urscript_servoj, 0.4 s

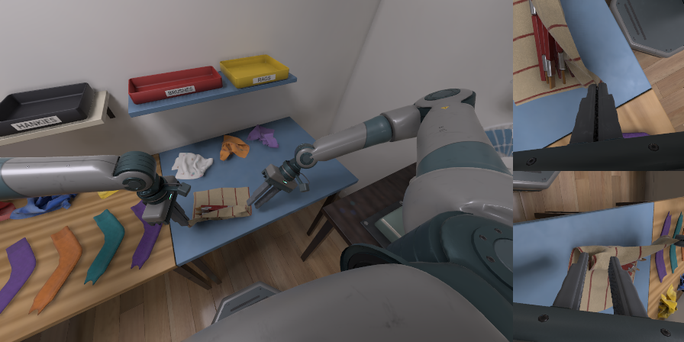R joints 89 61 -122 126 101 -25 -124, 435 -149 79, 1 70 -71, 19 70 69, 30. L joints 92 33 -107 127 83 -72 -15, 446 97 107, -3 -8 -100, -94 34 0, 2. Torso joints 708. Base. Head -23 49. Camera 127 -31 650, 60 -25 -76, -38 -92 0
servoj([1.5478, 1.0669, -2.1261, 2.2075, 1.7607, -0.4329, -2.1574]) # right
rq_move(196) # right
servoj([1.6102, 0.5734, -1.8642, 2.2246, 1.4473, -1.2542, -0.2646]) # left
rq_move(252) # left
set_torso([0.708])
set_base([0.000, 0.000, 0.0000])
set_head([-0.3948, 0.8578])

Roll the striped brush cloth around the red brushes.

servoj([1.3980, 1.1202, -1.9966, 2.1538, 1.9714, -0.4506, -2.6194]) # right
rq_move(192) # right
rq_move(255) # left
